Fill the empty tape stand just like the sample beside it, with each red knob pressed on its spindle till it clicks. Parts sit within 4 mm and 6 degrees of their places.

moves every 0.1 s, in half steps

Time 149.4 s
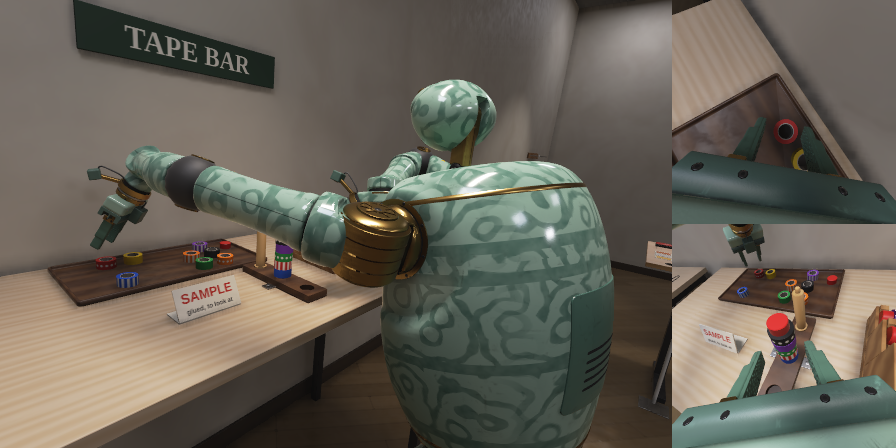C513 R482557451419557515518500598056e559511507 L367569454450587496492500600050e441522400

hold
hold
R488514502
R474528504
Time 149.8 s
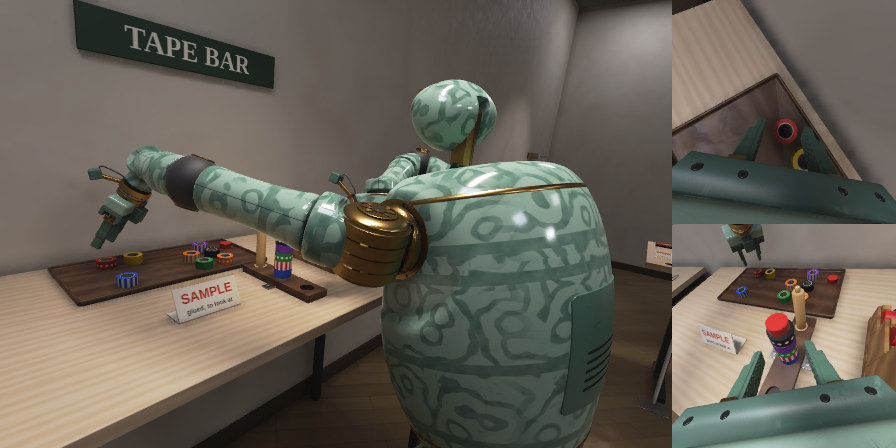C513 R481559451420557515518500598056e558512506 L367569454450586496492499600050e441522400

R460542506e478528491
R452548507
R458538506
R470524504
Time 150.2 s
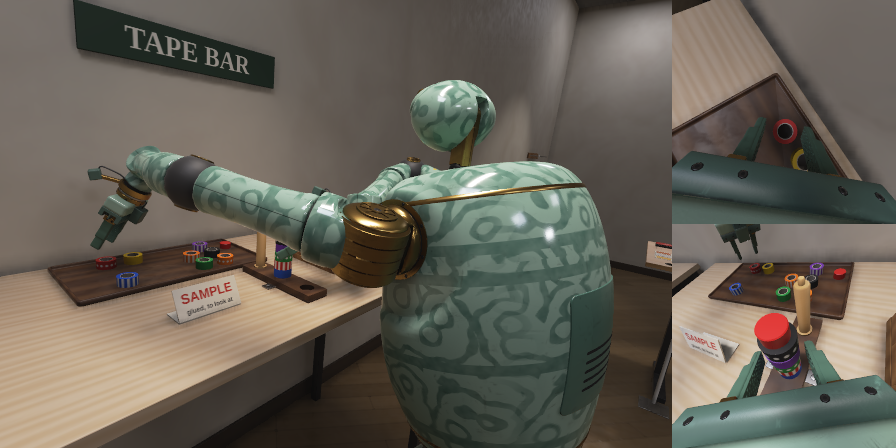C513 R471568452420558515518500598056e554519505 L367569454450586496492500600050e441522400

R486512502
hold
hold
R502498498500500500478
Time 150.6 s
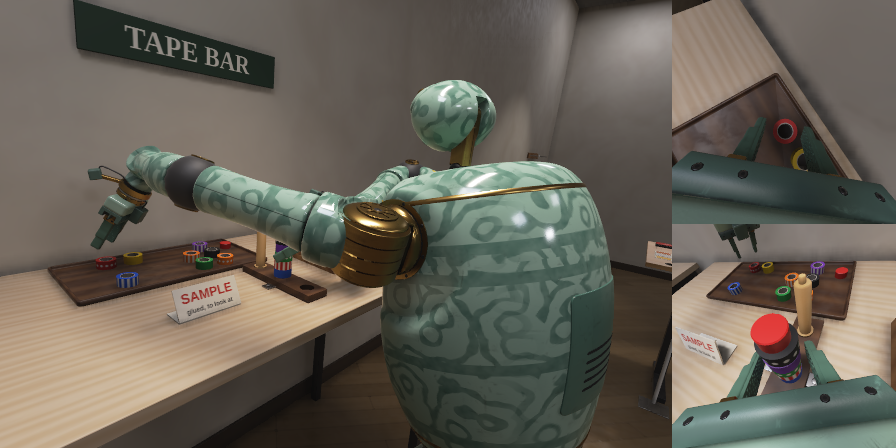C513 R470569453419557515518500598054e553521505 L367569454450586496492500600050e441522400

hold
hold
R500498500
R500498500500500500492
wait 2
R502482500e504484499
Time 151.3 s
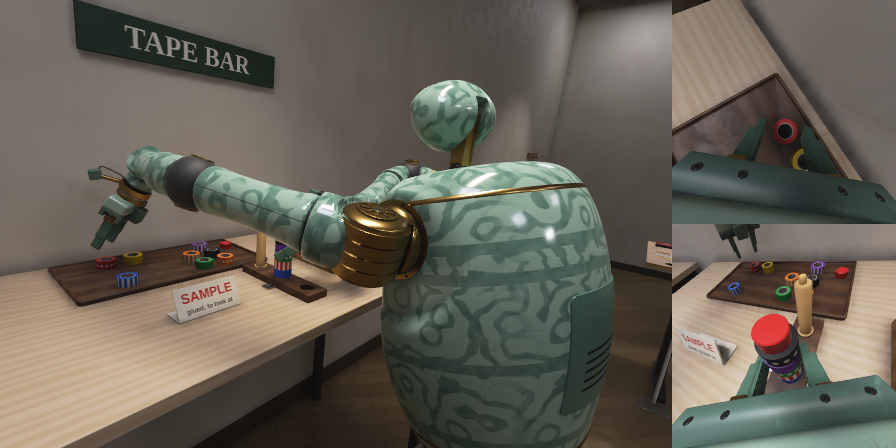C513 R470569453420558515518500598041e553521504 L367569454450586496492500600050e441522400

R502462500e508472499
R502432498e512460498
R502406500e518448497
R503390508496502501500e529444504
